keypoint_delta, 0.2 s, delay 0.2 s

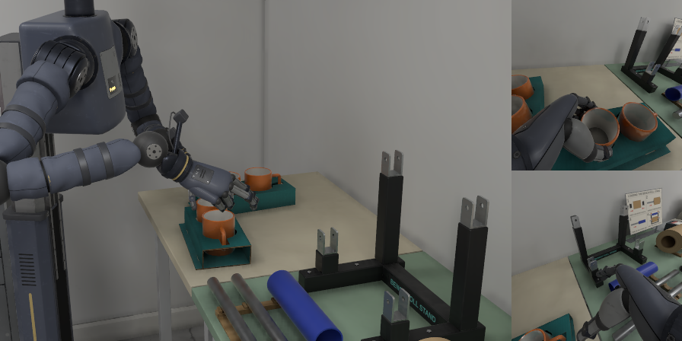R -57 560 1480, 28 74 60, 90 0 -43, 96, tips 15 -13 123, 24 106 124, 7 106 125, -10 41 66, -21 39 60. L -117 684 1763, 16 74 -66, -97 0 -24, 73, tips 16 -6 125, 21 -93 126, 4 -93 125, -13 -89 122, -28 -91 108. Base. Camera 1622, 0 32 95, 100 0 0

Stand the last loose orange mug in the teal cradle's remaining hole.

R500500500503499498495499502t500500500m500500500r500500500l500500500 L499500500492500498509500503t500505500i500496500m500495500r500495500l500497499 B500500500
